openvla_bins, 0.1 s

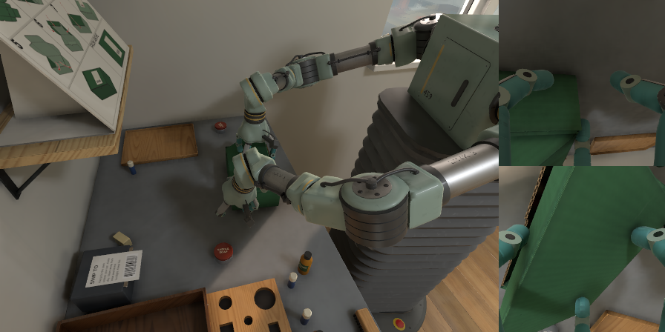R 8 -23 879, -4 74 67, -99 6 -13, 108, tips 0 -64 147, 52 31 146, -53 31 146. L -50 115 827, -23 47 85, -68 55 -49, 64, tips 0 40 146, 35 -20 147, -35 -19 146. Base. Camera 696, 2 -74 -67

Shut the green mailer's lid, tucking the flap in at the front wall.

129 129 129 128 126 131 167 128 129 127 128 128 128 128 128 128 128 128 128 128 128 128 115 128 128 128 128 128 128 128 128 128 128 128 128
